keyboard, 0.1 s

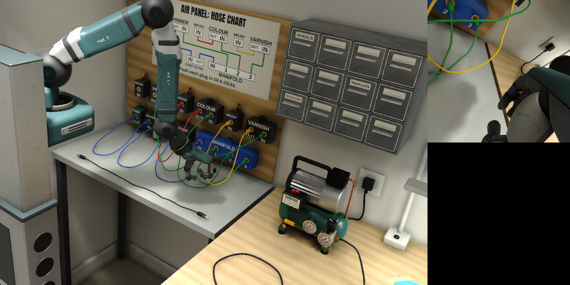R 33 797 1345, 7 100 -5, 97 -6 22, 11, tips 18 29 107, 18 65 108, 7 44 74. Camera 897, 4 43 90, 100 -10 0

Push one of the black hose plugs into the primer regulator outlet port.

> d2 f5 s10 k4 q4 l2
